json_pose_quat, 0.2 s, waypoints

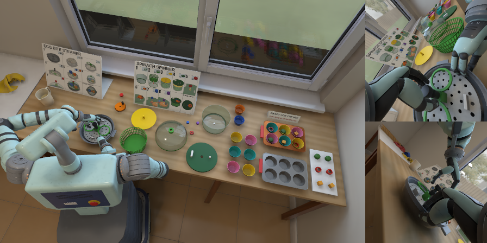R 356 32 38, 37 19 -91, 81 41 42, 2, tips 13 33 103, 16 48 105, 4 48 104. L 444 72 97, -2 2 -100, -42 91 2, 40, tips 12 -13 104, 18 -66 105, 3 -66 106. Base. Camera -298 -378 1354, 51 -6 -86, -6 -100 3
{"right": {"position": [0.356, 0.032, 0.038], "rotation": [0.110, 0.509, 0.833, 0.184], "gripper": 0.002, "thumb": [0.013, 0.033, 0.103], "index": [0.016, 0.048, 0.105], "middle": [0.004, 0.048, 0.104]}, "left": {"position": [0.444, 0.072, 0.097], "rotation": [0.006, 0.213, -0.977, -0.010], "gripper": 0.040, "thumb": [0.012, -0.013, 0.104], "index": [0.018, -0.066, 0.105], "middle": [0.003, -0.066, 0.106]}, "base": [0.000, 0.000, 0.000]}

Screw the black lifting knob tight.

{"right": {"position": [0.356, 0.031, 0.039], "rotation": [0.108, 0.503, 0.837, 0.184], "gripper": 0.000, "thumb": [0.014, 0.053, 0.094], "index": [0.017, 0.033, 0.099], "middle": [0.004, 0.044, 0.102]}, "left": {"position": [0.448, 0.072, 0.097], "rotation": [0.009, 0.431, -0.902, -0.004], "thumb": [0.012, -0.012, 0.105], "index": [0.018, -0.066, 0.106]}}
